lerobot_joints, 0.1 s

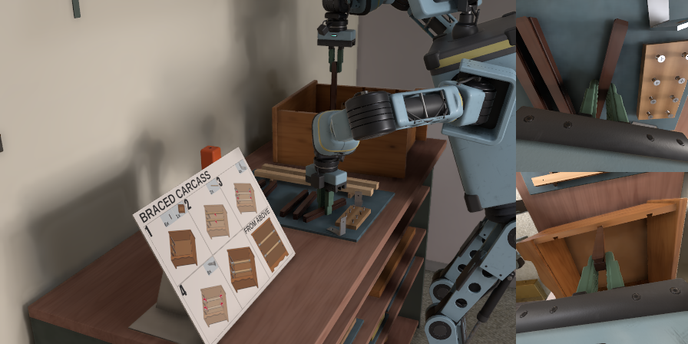R joints 152 22 -113 92 -52 86 -26, 464 -100 339, 0 0 -100, 100 -8 0, 13. L joints 120 56 -125 119 -99 64 -54, 403 284 22, 1 0 -100, -89 46 -1, 14. Torso joints 460. Base. Camera 44 1826 750, 32 -88 -36, -94 -33 -2
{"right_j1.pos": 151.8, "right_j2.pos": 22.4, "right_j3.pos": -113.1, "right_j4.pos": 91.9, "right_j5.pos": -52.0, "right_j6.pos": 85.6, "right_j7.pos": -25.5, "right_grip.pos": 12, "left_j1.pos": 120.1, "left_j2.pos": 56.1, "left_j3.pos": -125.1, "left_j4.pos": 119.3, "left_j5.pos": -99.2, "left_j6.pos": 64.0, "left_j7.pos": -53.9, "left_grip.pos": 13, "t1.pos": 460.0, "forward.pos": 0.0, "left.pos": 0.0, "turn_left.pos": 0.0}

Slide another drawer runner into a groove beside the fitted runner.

{"right_j1.pos": 151.6, "right_j2.pos": 22.7, "right_j3.pos": -113.2, "right_j4.pos": 92.6, "right_j5.pos": -52.3, "right_j6.pos": 85.1, "right_j7.pos": -25.2, "right_grip.pos": 0, "left_j1.pos": 120.1, "left_j2.pos": 56.1, "left_j3.pos": -125.1, "left_j4.pos": 119.3, "left_j5.pos": -99.2, "left_j6.pos": 64.0, "left_j7.pos": -53.9, "left_grip.pos": 0, "t1.pos": 460.0, "forward.pos": -0.2, "left.pos": 0.2, "turn_left.pos": 0.0}
